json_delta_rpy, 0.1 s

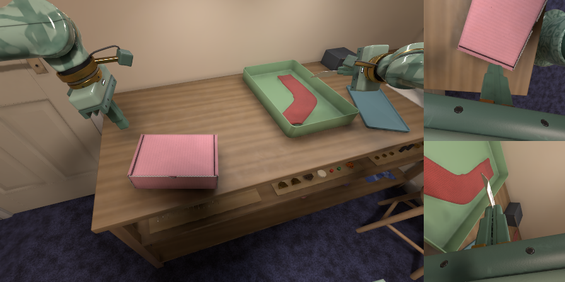R 640 -527 1017, 86 -11 -50, 50 -6 87, 0. L 535 130 1005, 0 -22 -98, -100 3 0, 0. Base. Head -11 48. Camera 164 -15 1320, 65 -13 -75, -19 -98 0

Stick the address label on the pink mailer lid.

{"right": {"position": {"x": -7.8, "y": 24.7, "z": 4.3}, "rotation": {"roll": 0.0, "pitch": 0.0, "yaw": -0.5}}, "left": {"position": {"x": 9.5, "y": -18.0, "z": -15.8}, "rotation": {"roll": 0.0, "pitch": 0.0, "yaw": -2.5}}, "base": {"forward": 0.0, "left": -0.3, "turn_left": 0.0}}
